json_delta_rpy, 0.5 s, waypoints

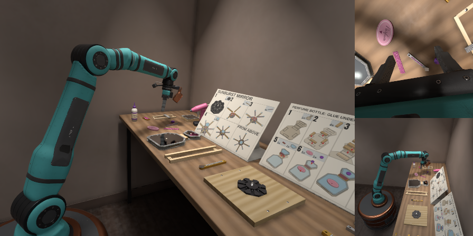R 779 271 115, -16 3 -99, 57 82 -6, 84. Base. Camera 68 -783 408, 60 76 -27, 79 -61 6

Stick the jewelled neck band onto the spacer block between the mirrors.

{"arm": {"position": {"x": -12.4, "y": 150.5, "z": -31.2}, "rotation": {"roll": 5.4, "pitch": 3.1, "yaw": 31.8}}, "base": {"forward": 0.0, "left": 0.1, "turn_left": 0.0}}
